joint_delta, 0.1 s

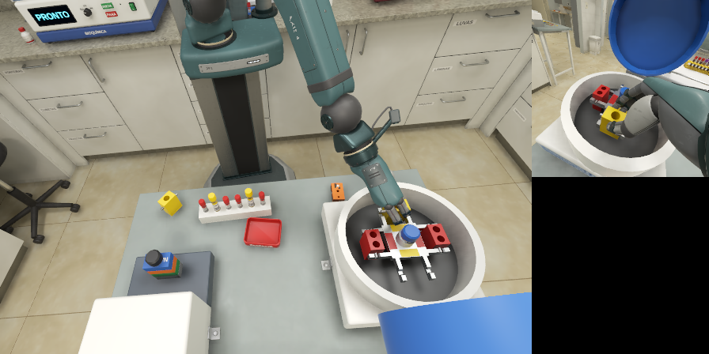R joints -27 49 95 -12 41, 652 342 154, 8 48 -87, 100 -8 4, 23, tips 15 26 125, 24 64 126, 6 64 126. Torso joints 708. Base. Camera 900 64 669, -60 2 -80, 15 99 -8

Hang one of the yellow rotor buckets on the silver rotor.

R500514495490500486t502514497i499491498m500495498 B500500500
